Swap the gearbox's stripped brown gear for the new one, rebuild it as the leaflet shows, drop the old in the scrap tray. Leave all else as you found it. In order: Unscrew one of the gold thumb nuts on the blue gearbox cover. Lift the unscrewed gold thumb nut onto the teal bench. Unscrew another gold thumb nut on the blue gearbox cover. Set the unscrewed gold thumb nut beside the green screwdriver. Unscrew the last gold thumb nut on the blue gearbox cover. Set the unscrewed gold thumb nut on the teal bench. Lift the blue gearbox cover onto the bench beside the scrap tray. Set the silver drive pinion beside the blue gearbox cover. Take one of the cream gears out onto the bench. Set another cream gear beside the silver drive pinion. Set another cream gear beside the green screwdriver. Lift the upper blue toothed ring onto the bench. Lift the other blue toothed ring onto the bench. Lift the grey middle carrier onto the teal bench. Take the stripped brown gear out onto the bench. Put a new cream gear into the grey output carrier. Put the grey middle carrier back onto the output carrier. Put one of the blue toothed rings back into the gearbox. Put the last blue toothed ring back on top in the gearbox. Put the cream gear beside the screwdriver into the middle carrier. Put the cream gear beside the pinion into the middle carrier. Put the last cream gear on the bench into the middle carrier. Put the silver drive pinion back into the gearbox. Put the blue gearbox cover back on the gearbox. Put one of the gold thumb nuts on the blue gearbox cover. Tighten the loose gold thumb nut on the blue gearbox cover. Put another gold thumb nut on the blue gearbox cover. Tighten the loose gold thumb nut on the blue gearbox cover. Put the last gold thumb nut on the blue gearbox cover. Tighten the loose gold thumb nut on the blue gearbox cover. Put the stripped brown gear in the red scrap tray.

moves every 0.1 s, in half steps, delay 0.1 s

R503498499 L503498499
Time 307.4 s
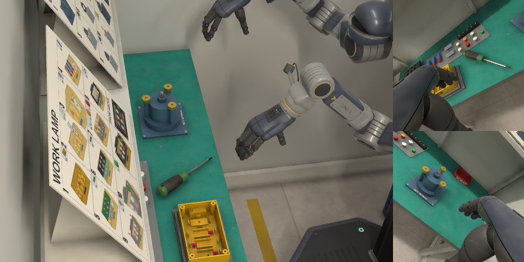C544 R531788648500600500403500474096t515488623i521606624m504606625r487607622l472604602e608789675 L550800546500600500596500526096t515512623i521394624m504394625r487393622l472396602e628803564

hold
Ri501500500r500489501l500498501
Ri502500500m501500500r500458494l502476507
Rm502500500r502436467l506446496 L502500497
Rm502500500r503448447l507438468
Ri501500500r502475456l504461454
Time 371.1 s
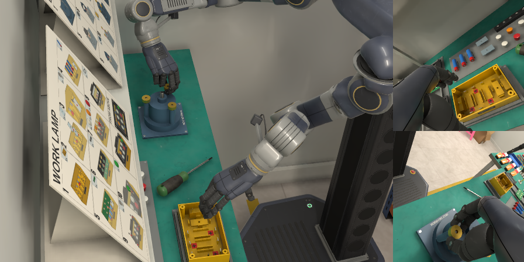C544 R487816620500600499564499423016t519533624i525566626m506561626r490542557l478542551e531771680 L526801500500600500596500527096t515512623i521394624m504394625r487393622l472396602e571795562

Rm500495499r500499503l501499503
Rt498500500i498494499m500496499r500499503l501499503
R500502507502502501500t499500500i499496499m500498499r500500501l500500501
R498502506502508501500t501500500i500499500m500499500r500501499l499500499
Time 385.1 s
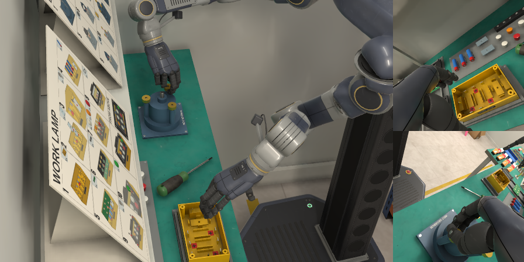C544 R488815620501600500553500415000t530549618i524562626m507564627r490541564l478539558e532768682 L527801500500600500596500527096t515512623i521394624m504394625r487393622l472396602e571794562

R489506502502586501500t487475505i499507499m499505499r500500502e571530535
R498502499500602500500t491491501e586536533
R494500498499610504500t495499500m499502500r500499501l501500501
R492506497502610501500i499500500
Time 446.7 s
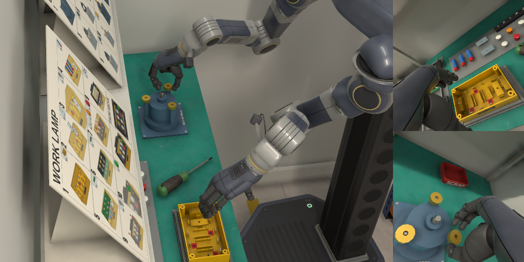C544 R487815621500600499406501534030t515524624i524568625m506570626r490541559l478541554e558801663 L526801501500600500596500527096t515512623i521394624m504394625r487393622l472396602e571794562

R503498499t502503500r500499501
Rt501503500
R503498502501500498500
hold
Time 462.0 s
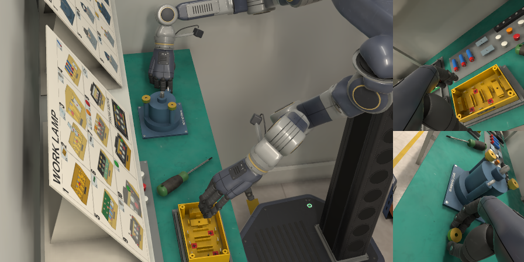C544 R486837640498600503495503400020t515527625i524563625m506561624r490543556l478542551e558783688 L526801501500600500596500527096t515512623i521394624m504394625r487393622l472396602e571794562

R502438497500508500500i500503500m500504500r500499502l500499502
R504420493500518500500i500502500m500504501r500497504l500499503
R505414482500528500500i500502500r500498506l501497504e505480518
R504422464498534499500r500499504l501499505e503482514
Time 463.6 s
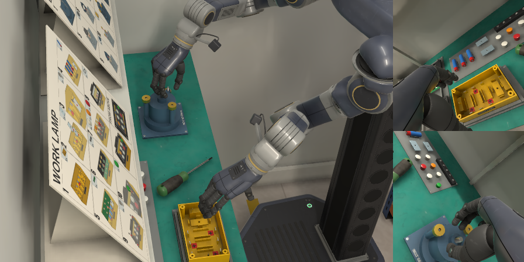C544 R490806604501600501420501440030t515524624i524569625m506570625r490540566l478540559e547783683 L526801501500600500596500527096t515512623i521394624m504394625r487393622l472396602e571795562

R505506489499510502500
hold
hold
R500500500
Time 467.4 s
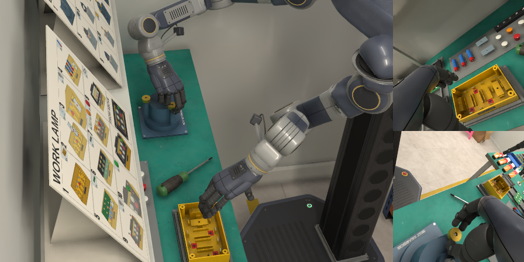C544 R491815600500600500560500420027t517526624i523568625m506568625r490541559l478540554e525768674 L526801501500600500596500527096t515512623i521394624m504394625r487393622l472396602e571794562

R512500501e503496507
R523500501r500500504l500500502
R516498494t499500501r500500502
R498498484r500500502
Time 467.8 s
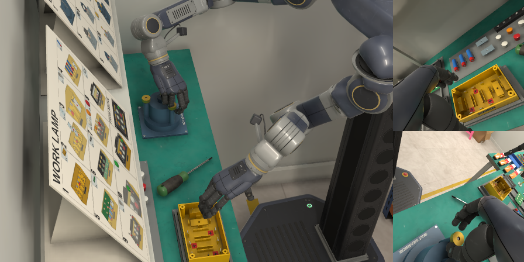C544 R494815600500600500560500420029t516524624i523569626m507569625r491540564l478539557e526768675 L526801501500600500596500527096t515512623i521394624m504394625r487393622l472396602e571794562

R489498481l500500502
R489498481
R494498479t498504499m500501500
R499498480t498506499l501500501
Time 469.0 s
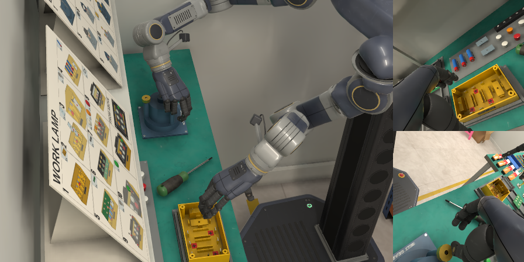C544 R496815593500600500560500420023t510531622i523569626m507570625r491540566l479539560e524769671 L526801500500600500596500527096t515512623i521394624m504394625r487393622l472396602e571794562

R511502519t508495502e509496516
R504502522t506492502
R498502521t503490502
R492502519t501489502
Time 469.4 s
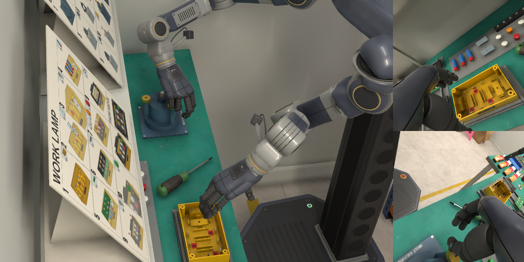C544 R498815596500600500560500420021t518533623i523569626m507570625r491540566l479539560e526769675 L527801500500600500596500527096t515512623i521394624m504394625r487393622l472396602e571795562

R486500514t499489502
R482500509t496490502
R483498501t495494501
R486498493t495497500
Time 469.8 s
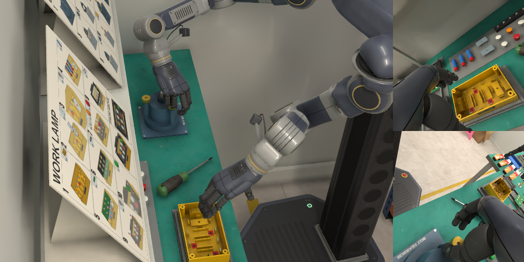C544 R495815599500600500560500420033t519521625i523569626m507570625r491540566l479539560e526769675 L526801501500600500596500527096t515512623i521394624m504394625r487393622l472396602e571794562

R489498488t496500500
R492498487t497502499
R494498484t497504499
R498500482t498505499
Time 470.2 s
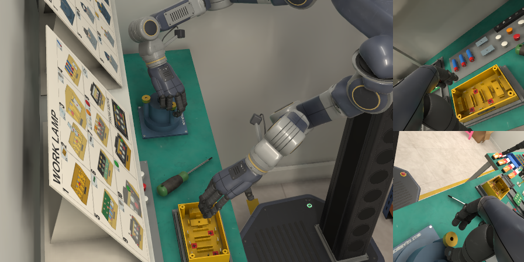C544 R492815597500600500560500420035t514519625i523569626m507570625r491540566l479539560e524768672 L526801501500600500596500527096t515512623i521394624m504394625r487393622l472396602e571794562

R505498482t499505499
R511498483t500506499
R517498489t502505500
R521498494t503505500
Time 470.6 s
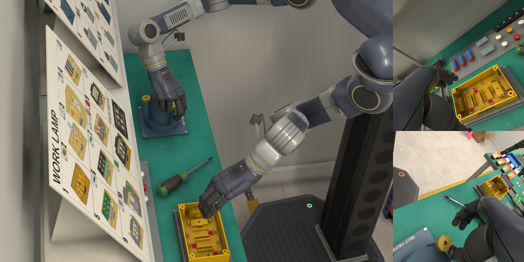C544 R492815593500600500560500420033t511522624i523569626m507570625r491540566l479539560e522768670 L526801501500600500596500527096t515512623i521394624m504394625r487393622l472396602e571794562

R522500500t505506500
R523500506t507506500e507498512
R524500511t510506500
R521500516t512503500
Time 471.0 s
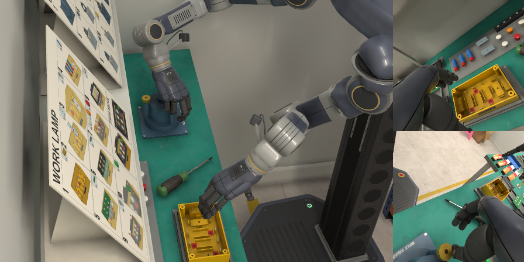C544 R495815593499600500561500420027t507527623i523569626m507570625r491540566l479539560e523768672 L526801500500600500596500527096t515512623i521394624m504394625r487393622l472396602e571795562

R514500522t513498501
R507502526t509494501
R497504522t505492501
R492502516t501493501
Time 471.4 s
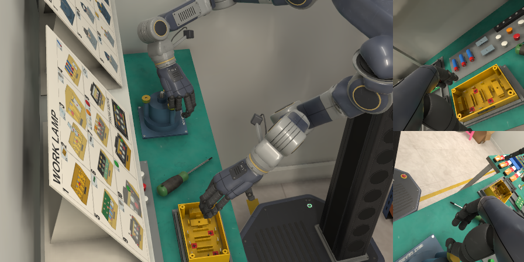C544 R498815597500600500560500420025t521529624i523569626m507570625r491540566l479539560e526769675 L527801501500600500596500527096t515512623i521394624m504394625r487393622l472396602e571795562

R488498511t499494501
R487496506t495498501
R487498498t494500500
R486498493t494501500
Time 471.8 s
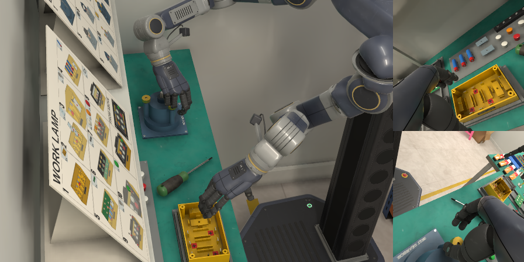C544 R495815599500600500560500420032t520523625i523569626m507570625r491540566l479539560e526769675 L526801501500600500596500527096t515512623i521394624m504394625r487393622l472396602e571794562

R486498488t494502499
R488498485t494504499
R494498479t494505499
R498498477t495506499
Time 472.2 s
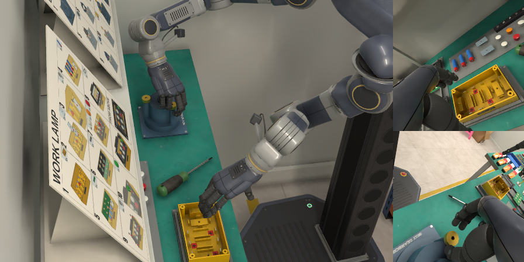C544 R492815597500600500560500420034t515520625i523569626m507570625r491540566l479539560e524768673 L526801501500600500596500527096t515512623i521394624m504394625r487393622l472396602e571794562

R504498479t497507499
R512498482t500507499
R518498488t502504500
R521498494t503503500
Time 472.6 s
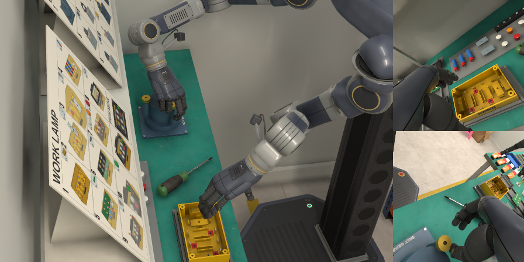C544 R492815593500600500560500420029t510525624i523569626m507570625r491540566l479539560e522768670 L526801500500600500596500527096t515512623i521394624m504394625r487393622l472396602e571795562

R521500502t505502500e504498508
R520500506t505500500
R518500512t507499501
R518500517t509496501
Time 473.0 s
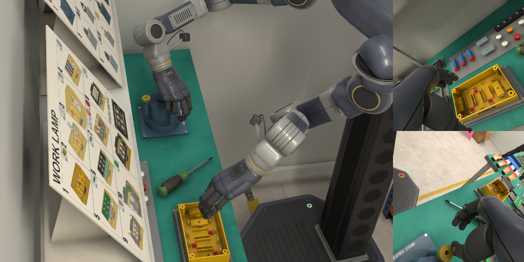C544 R496814593500600500561500420024t509531623i523569626m507570625r491540566l479539560e523768672 L526801500500600500596500527096t515512623i521394624m504394625r487393622l472396602e571794562

R513502521t509493502
R506502523t508490502
R497502522t505489502
R489502519t502488502
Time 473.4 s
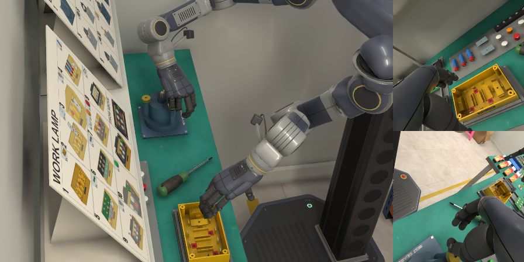C544 R498814596500600500560500420024t519530623i523569626m507570625r491540566l479539560e526769674 L527801500500600500596500527096t515512623i521394624m504394625r487393622l472396602e571794562

R485500512t498490501
R484498506t497495500
R486498500t496499500
R487498494t496504500
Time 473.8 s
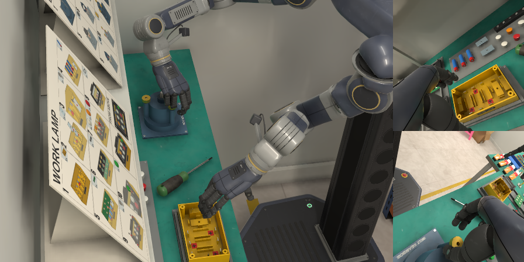C544 R495815599500600500560500420035t518519625i523569626m507570625r491540566l479539560e526769675 L526801501500600500596500527096t515512623i521394624m504394625r487393622l472396602e571794562

R488498489t497505500
R489500488t497506499
R496500499t498506499
R499498516t498507499
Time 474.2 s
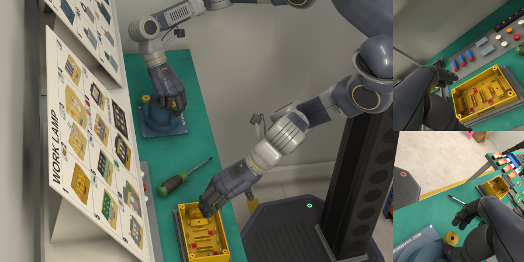C544 R492815597500600500560500420034t516520625i523569626m507570625r491540566l479539560e524768672 L526801501500600500596500527096t515512623i521394624m504394625r487393622l472396602e571794562

R502498518t498506499
Rt500502500
Rt501499500
Rt501498500
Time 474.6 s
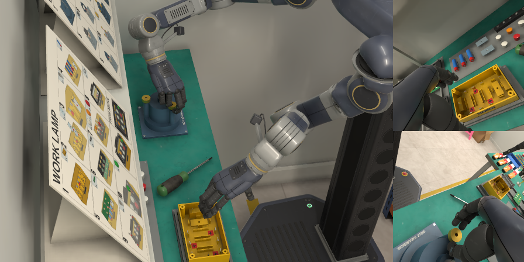C544 R492815600500600500560500420028t514527624i523569626m507570625r491540566l479539560e525768674 L526801501500600500596500527096t515512623i521394624m504394625r487393622l472396602e571794562

hold
R512498501e499494504
R522498500
R513498494
R498498484
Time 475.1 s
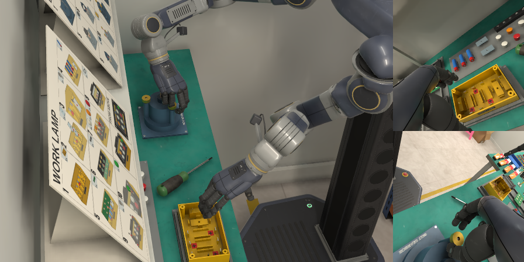C544 R494815600500600500560500420030t515524624i523569626m507570625r491540566l479539560e526768675 L526801501500600500596500527096t515512623i521394624m504394625r487393622l472396602e571794562

R492498480t500501500
R490500479
R494498479t499504500
R499498480t498506500
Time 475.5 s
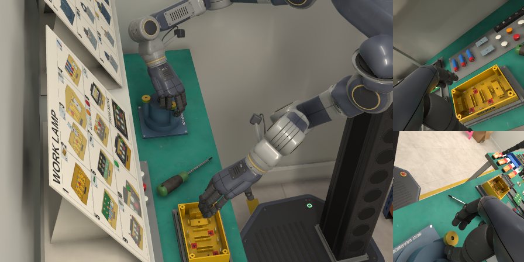C544 R492815597500600500560500420034t516520625i523569626m507570625r491540566l479539560e524768673 L526801501500600500596500527096t515512623i521394624m504394625r487393622l472396602e571794562

R506498480t498507499
R512498482t499508499
R517498485t501509499
R521498490t503509499
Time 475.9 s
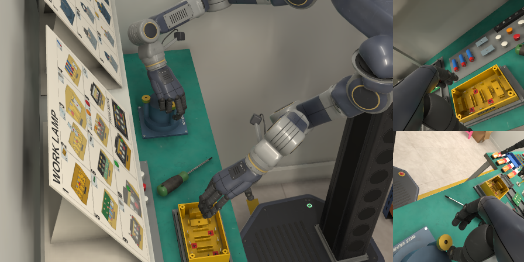C544 R492815594500600500560500420033t511521625i523569626m507570625r491540566l479539560e522768670 L526801501500600500596500527096t515512623i521394624m504394625r487393622l472396602e571794562

R524498499
R526498505t506507499
R521500512t508504499
R518500517t509499500
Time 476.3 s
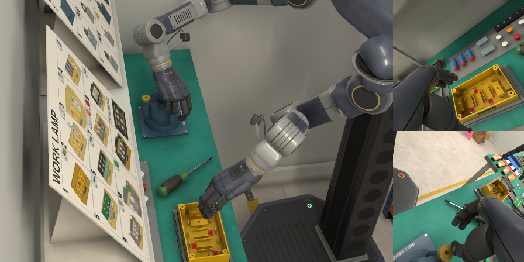C544 R496814593500600500561500420023t510532623i523569626m507570625r491540566l479539560e524769672 L526801500500600500596500527096t515512623i521394624m504394625r487393622l472396602e571794562

R511502519t508495501e509498516
R506502521t506492502
R498500521t503491502
R493500517t500490502
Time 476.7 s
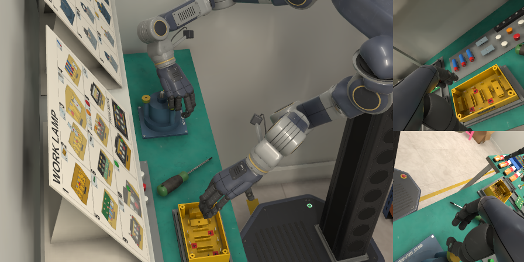C544 R498815597500600500560500420023t520532623i523569626m507570625r491540566l479539560e526769675 L526801501500600500596500527096t515512623i521394624m504394625r487393622l472396602e571795562

R488500511t497492501
R485498504t495496501
R484498499t494498500
R486498493t495500500
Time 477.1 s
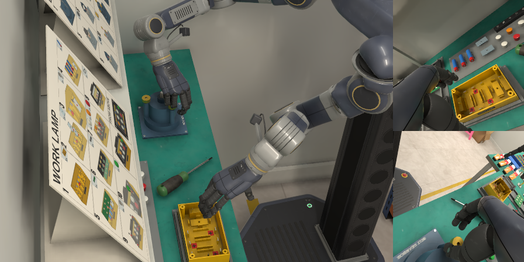C544 R495815599500600500560500420032t519522625i523569626m507570625r491540566l479539560e526769675 L526801501500600500596500527096t515512623i521394624m504394625r487393622l472396602e571795562

R486498488t495502499
R488498485t494503499
R493498481t495505499
R499498480
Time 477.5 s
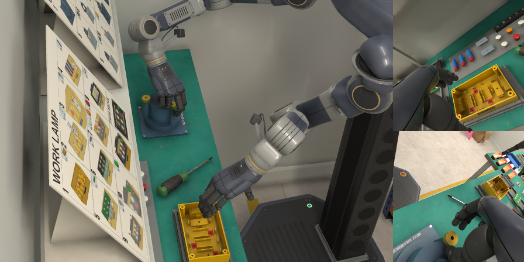C544 R491815597500600500560500420033t513521624i523569626m507570625r491540566l479539560e524768672 L526801501500600500596500527096t515512623i521394624m504394625r487393622l472396602e571795562

R506498480t499505500
R513498484t501505500
R517498489t502504500
R521498494t503504500
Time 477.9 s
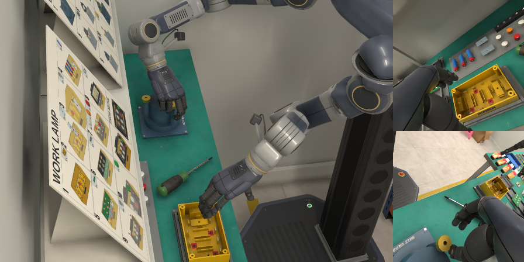C544 R492815593500600500560500420031t510523624i523569626m507570625r491540566l479539560e522768670 L526801501500600500596500527096t515512623i521394624m504394625r487393622l472396602e571795562

R522500500t505504500e504498508
R523500506t507504500
R521500512t509502500
R519500518t511500500
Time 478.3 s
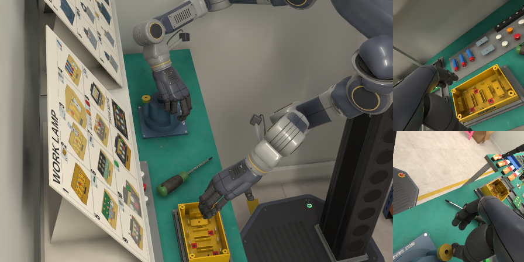C544 R496814593499600500561500420025t508529623i523569626m507570625r491540566l479539560e523768672 L526801500500600500596500527096t515512623i521394624m504394625r487393622l472396602e571795562

R512500522t511496501
R506502523t509492501
R498504521t505490502
R491502518t501490502
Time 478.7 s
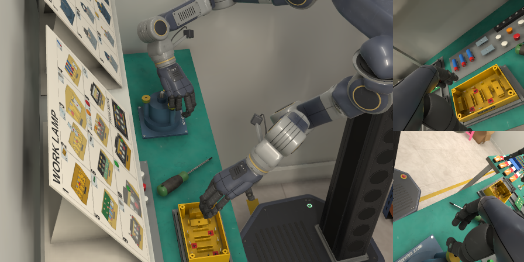C544 R498814597500600500560500420025t520529623i523569626m507570625r491540566l479539560e526769675 L527801501500600500596500527096t515512623i521394624m504394625r487393622l472396602e571795562

R488500511t497495501
R487498506t495497500
R486498500t495500500
R484498494t495501500
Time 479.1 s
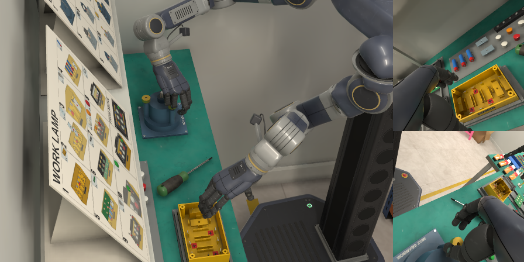C544 R495815599500600500560500420032t520522625i523569626m507570625r491540566l479539560e526769675 L526801501500600500596500527096t515512623i521394624m504394625r487393622l472396602e571795562

R486498488t494502500
R489498483t494504499
R493498481
R499498480t496506499
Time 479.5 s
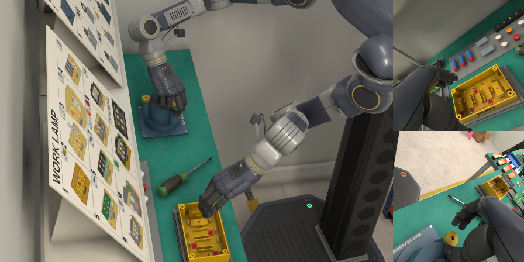C544 R492815597500600500560500420034t515520625i523569626m507570625r491540566l479539560e524768673 L526801501500600500596500527096t515512623i521394624m504394625r487393622l472396602e571795562

R506498480t498506499
R511498483t501505499
R518498488e498496499
R521498494t504504500
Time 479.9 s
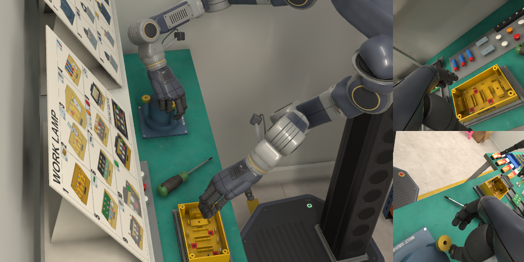C544 R492814593500600500560500420030t511525624i523569626m507570625r491540566l479539560e522768670 L526801500500600500596500527096t515512623i521394624m504394625r487393622l472396602e571795562

R521498502t504502500
R521500504t506502501
R519500511t508501501
R518500517t510499501
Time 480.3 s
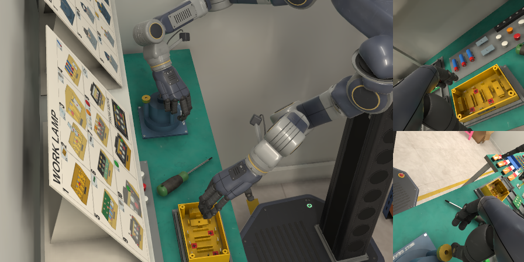C544 R496814593500600499561500420025t509529623i523569626m507570625r491540566l479539560e523768672 L526801500500600500596500527096t515512623i521394624m504394625r487393622l472396602e571794562

R513500523t510495501
R505502525t508492502
R497502522t505490502
R491502518t502489502
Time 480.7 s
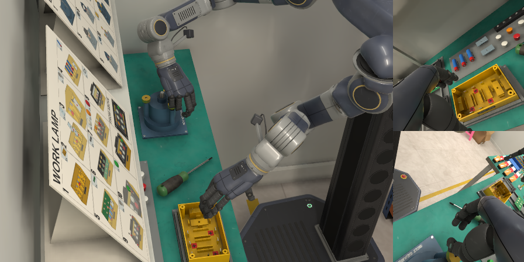C544 R498814597500600500560500420023t520531624i523569626m507570625r491540566l479539560e526769675 L527801501500600500596500527096t515512623i521394624m504394625r487393622l472396602e571794562

R485500512t498493501
R484498506t496498500
R487498498t494500500
R487498494t495502499
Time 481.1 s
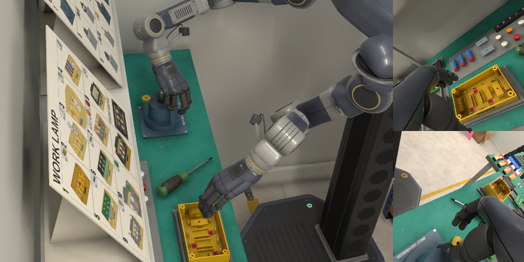C544 R495814599500600500560500420032t519522625i523569626m507570625r491540566l479539560e526768675 L526801501500600500596500527096t515512623i521394624m504394625r487393622l472396602e571794562

R486498488t495502499
R487500487t494504499
R494500498
R499498516t495506499e502494508
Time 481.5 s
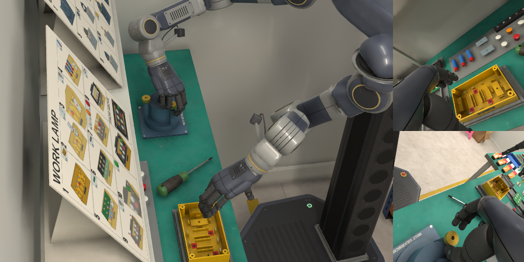C544 R492815598500600500560500420034t515521625i523569626m507570625r491540566l479539560e524768672 L526801501500600500596500527096t515512623i521394624m504394625r487393622l472396602e571794562

R502498516t498505499
R503498507t501502500
Rt502499500
Rt503498501
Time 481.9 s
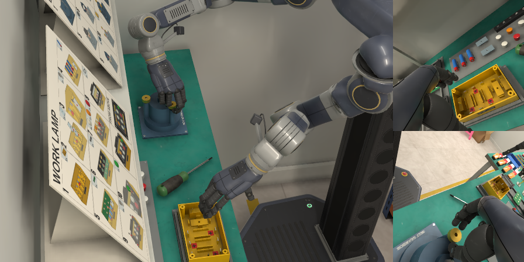C544 R491814600500600500560500420028t513526624i523569626m507570625r491540566l479539560e525767674 L526801501500600500596500527096t515512623i521394624m504394625r487393622l472396602e571794562

hold
R512498501
R521498502
R515500496
R501500484
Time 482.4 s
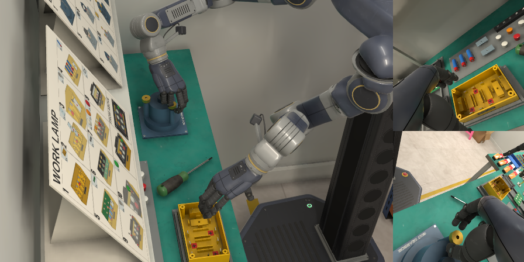C544 R493814600500600500560500420030t515524625i523569626m507570625r491540566l479539560e526768675 L526801501500600500596500527096t515512623i521394624m504394625r487393622l472396602e571794562

R492498480
R489498481t499503499
R494498479t498504499
R499498480t498506499
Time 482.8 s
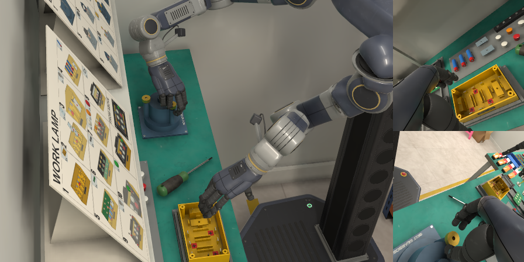C544 R492815598500600500560500420034t517520625i523569626m507570625r491540566l479539560e524768673 L526801501500600500596500527096t515512623i521394624m504394625r487393622l472396602e571794562

R506498480t498507499
R511498481t499508499
R517498485t500509498
R523498491t502509498e501498503
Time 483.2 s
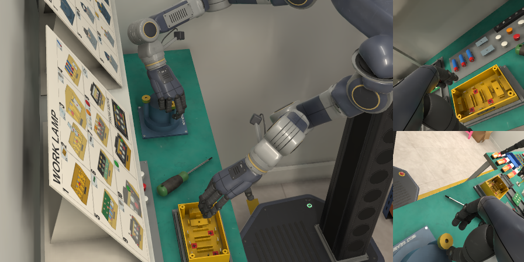C544 R492815594500600500560500420034t512520625i523569626m507570625r491540566l479539560e522768670 L526801501500600500596500527096t515512623i521394624m504394625r487393622l472396602e571794562

R523498498t504508499
R523498506t507506499
R521498512t508504500
R521500516t509500501
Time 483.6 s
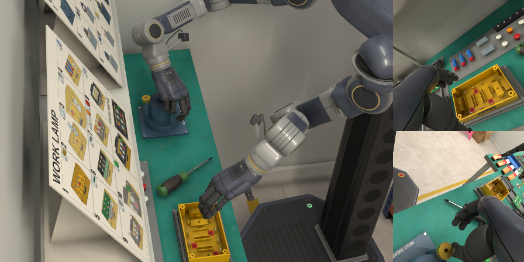C544 R495814593500600500560500420024t509530623i523569626m507570625r491540566l479539560e523768672 L526801500500600500596500527096t515512623i521394624m504394625r487393622l472396602e571794562

R513502521t508495502
R506502523t507492502
R498502521t504490502
R492502519t501489502
